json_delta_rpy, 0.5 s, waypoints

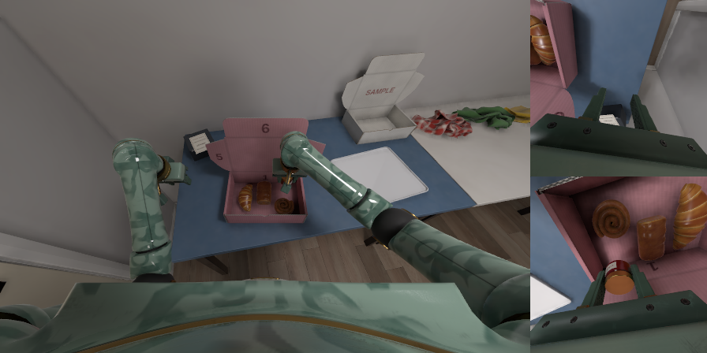R 476 -79 113, 21 -1 -98, 2 100 0, 43. L 431 281 165, 34 1 -94, -3 100 0, 44. Base. Head 0 55. Camera 111 0 653, 57 0 -82, 0 -100 0

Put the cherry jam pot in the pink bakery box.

{"right": {"position": {"x": 1.3, "y": -0.6, "z": -81.5}, "rotation": {"roll": 0.1, "pitch": -0.2, "yaw": 0.1}, "grip": 0.30}, "left": {"position": {"x": 0.0, "y": -0.1, "z": 0.0}}, "head": {"pan": -0.1, "tilt": 0.0}}
